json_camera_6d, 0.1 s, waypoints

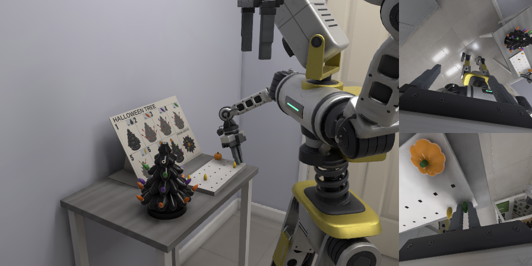R 169 118 1546, 25 96 9, 68 -24 69, 12. L 104 -158 677, 0 94 34, -14 -33 93, 110. Base. Camera 669, 0 -94 -34
{"right": {"position": [0.169, 0.118, 1.546], "rotation": [-0.689, 0.116, 0.716, 0.679, -0.243, 0.693], "gripper": 0.012}, "left": {"position": [0.104, -0.158, 0.677], "rotation": [-0.990, 0.050, -0.132, -0.141, -0.332, 0.933], "gripper": 0.110}, "base": [0.000, 0.000, 0.000]}

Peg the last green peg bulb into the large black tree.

{"right": {"position": [0.169, 0.109, 1.543], "rotation": [-0.689, 0.116, 0.716, 0.679, -0.244, 0.693], "gripper": 0.000}, "left": {"position": [0.104, -0.158, 0.677], "rotation": [-0.990, 0.050, -0.132, -0.141, -0.332, 0.933], "gripper": 0.110}, "base": [0.000, 0.000, 0.000]}
